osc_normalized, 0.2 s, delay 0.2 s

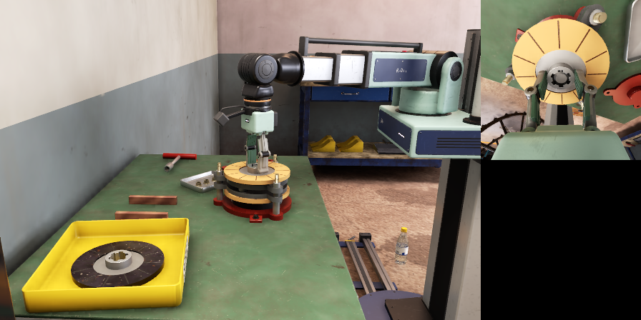R 561 355 105, 0 0 -100, 49 -87 0, 46. Base. Camera 545 1320 401, 6 -96 -28, -100 -6 0

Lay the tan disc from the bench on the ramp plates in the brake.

[0.000, 0.000, 0.000, -0.004, -0.002, 0.000, 0.25, 0.000, 0.000, 0.000]
